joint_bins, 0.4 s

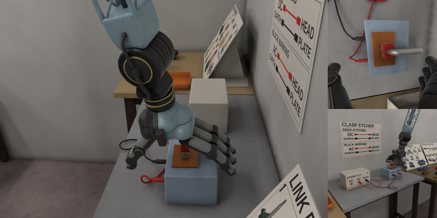R joints 22 37 11 127 19 6 -11, 615 -77 96, 22 10 -97, 92 -36 17, 152, tips 0 -117 158, 30 114 163, 0 115 162, -30 113 163. Torso joints 580. Camera 502 -650 547, 13 88 -46, 99 -17 -5

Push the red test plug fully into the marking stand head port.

131 141 131 126 127 117 126 255 128 134 132 128 125 130 128 126 129 128 124 130 128
